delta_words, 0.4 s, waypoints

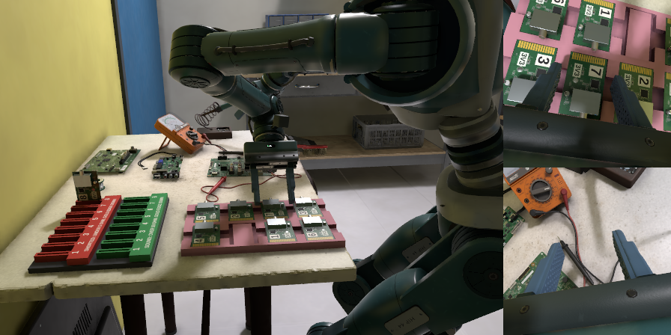R -21 274 1257, -56 72 41, 61 2 80, 58. L 39 355 817, 5 71 -70, -100 0 -7, 59. Base. Camera 1116, -1 33 94, 100 2 0

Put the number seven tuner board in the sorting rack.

R right 0 tipaway 0 L down 19 tipaway 0 B500500500
